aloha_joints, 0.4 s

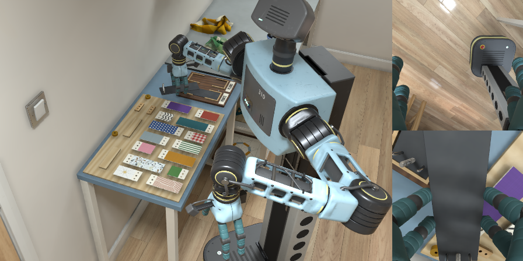R joints -30 26 59 96 40 -101 -132, 162 -609 76, 0 2 -100, 8 100 2, 50, tips 19 -33 131, 19 34 131, -19 33 131, -19 -33 131. L joints 151 79 -131 113 107 -105 122, 384 369 397, 0 0 -100, 0 -100 0, 112, tips 19 66 131, 19 -66 131, -19 -66 131, -19 66 131. Torso joints 789. Base. Camera 676 936 1288, -27 -69 -67, -94 35 2
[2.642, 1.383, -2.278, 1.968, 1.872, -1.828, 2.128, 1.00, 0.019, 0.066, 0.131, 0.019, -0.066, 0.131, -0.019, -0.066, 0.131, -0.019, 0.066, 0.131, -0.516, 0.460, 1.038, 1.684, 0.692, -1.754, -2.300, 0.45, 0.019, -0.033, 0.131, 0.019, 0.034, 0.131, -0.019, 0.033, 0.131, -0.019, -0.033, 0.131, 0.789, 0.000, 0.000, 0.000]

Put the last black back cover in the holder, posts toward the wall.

[2.642, 1.383, -2.279, 1.969, 1.871, -1.828, 2.129, 1.00, 0.019, 0.066, 0.131, 0.019, -0.066, 0.131, -0.019, -0.066, 0.131, -0.019, 0.066, 0.131, -0.588, 0.460, 1.330, 1.410, 0.677, -1.699, -2.241, 0.31, 0.019, -0.019, 0.128, 0.019, 0.009, 0.125, -0.019, 0.010, 0.125, -0.019, -0.009, 0.125, 0.789, 0.000, 0.000, 0.000]
